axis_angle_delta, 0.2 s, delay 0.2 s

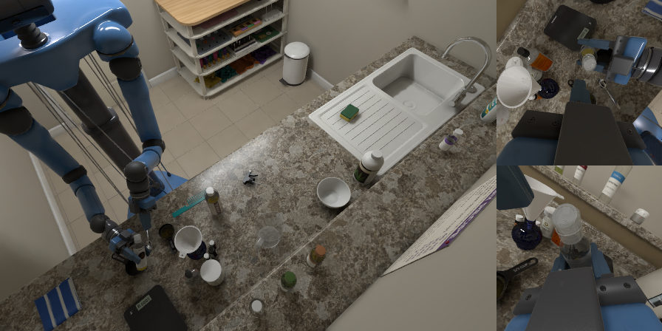R 631 -129 147, 94 33 -11, 33 -73 60, 41. L 566 -53 209, 51 -37 -78, -82 -48 -31, 0. Base. Camera 1103 79 1215, -43 28 -86, 61 79 -4

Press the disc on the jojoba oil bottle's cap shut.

right position: 0.2 0.0 0.0; rotation: 0.72 -0.68 -0.12 0.3; gripper: 4.0
left position: -1.0 -3.6 4.8; rotation: 0.31 -0.37 -0.88 12.2; gripper: 0.1
base: 0.0 0.0 0.0
